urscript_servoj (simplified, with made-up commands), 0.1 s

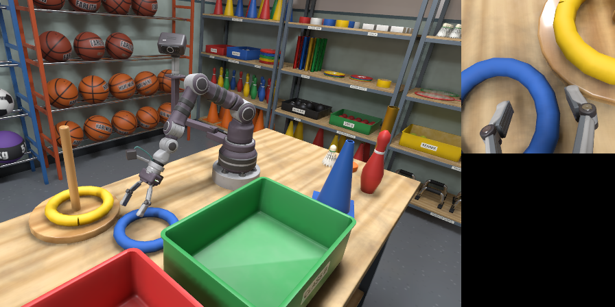R joints 21 55 17 99 1 -13 160, 397 -28 49, 66 5 -75, 7 -100 0, 57. Camera 754 575 532, -71 -57 -42, -66 75 9
servoj([0.3599, 0.9588, 0.2940, 1.7299, 0.0135, -0.2252, 2.7962])
rq_move(96)

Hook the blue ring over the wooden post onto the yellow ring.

servoj([0.3469, 1.0475, 0.2864, 1.7002, 0.0275, -0.2798, 2.8033])
